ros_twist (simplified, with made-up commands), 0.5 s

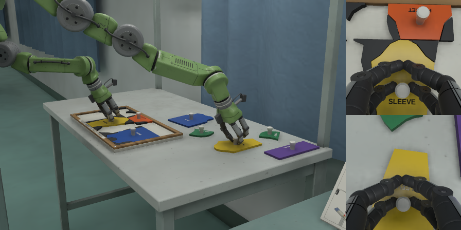R 704 -417 33, 47 1 -88, 3 -100 0, 0, tips 18 -8 146, 18 5 146, -18 15 146, -18 -16 146. L 420 71 44, 46 0 -89, 1 -100 0, 0, tips 18 6 146, 18 -7 146, -18 -16 146, -18 14 146. Base. Camera -160 -1426 491, 49 83 -27, 86 -51 -2

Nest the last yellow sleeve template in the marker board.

right_twist: {linear: {x: 0.001, y: 0.001, z: 0.052}, angular: {x: 0.00, y: 0.00, z: 0.00}}
right_gripper: {position: 0.000}
right_thumb: {thumb_x: 0.000, thumb_y: 0.000, thumb_z: 0.000}
right_index: {index_x: 0.000, index_y: 0.000, index_z: 0.000}
right_middle: {middle_x: 0.000, middle_y: 0.000, middle_z: 0.000}
right_ring: {ring_x: 0.000, ring_y: 0.000, ring_z: 0.000}
left_twist: {linear: {x: 0.000, y: 0.000, z: 0.000}, angular: {x: 0.00, y: 0.00, z: 0.00}}
left_gripper: {position: 0.000}
left_thumb: {thumb_x: 0.000, thumb_y: 0.000, thumb_z: 0.000}
left_index: {index_x: 0.000, index_y: 0.000, index_z: 0.000}
left_middle: {middle_x: 0.000, middle_y: 0.000, middle_z: 0.000}
left_ring: {ring_x: 0.000, ring_y: 0.000, ring_z: 0.000}
cmd_vel: {linear: {x: 0.000, y: 0.000}, angular: {z: 0.000}}
